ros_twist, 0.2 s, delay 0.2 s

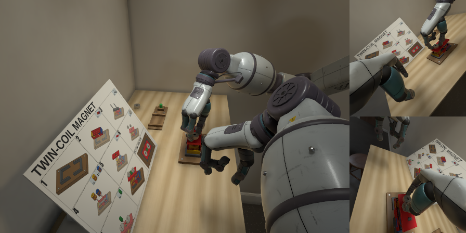R 628 -162 93, 0 1 -100, 41 91 1, 11, tips 21 36 153, 23 82 155, 9 54 87. L 520 59 153, 1 0 -100, -98 18 0, 29, tips 22 -24 154, 22 -92 155, 9 -54 92. Base. Camera 523 478 570, 22 -81 -54, -96 -27 0

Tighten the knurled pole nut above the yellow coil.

right_twist: {linear: {x: 0.000, y: 0.000, z: -0.002}, angular: {x: -0.01, y: 0.01, z: -1.93}}
right_gripper: {position: 0.000}
right_thumb: {thumb_x: 0.000, thumb_y: 0.000, thumb_z: 0.000}
right_index: {index_x: 0.000, index_y: 0.000, index_z: 0.000}
right_middle: {middle_x: 0.000, middle_y: 0.000, middle_z: -0.007}
left_twist: {linear: {x: 0.000, y: 0.000, z: 0.000}, angular: {x: 0.00, y: 0.00, z: 0.00}}
left_gripper: {position: 0.029}
left_thumb: {thumb_x: 0.000, thumb_y: 0.000, thumb_z: 0.000}
left_index: {index_x: 0.000, index_y: 0.000, index_z: 0.000}
left_middle: {middle_x: 0.000, middle_y: 0.000, middle_z: 0.000}
cmd_vel: {linear: {x: 0.000, y: 0.000}, angular: {z: 0.00}}
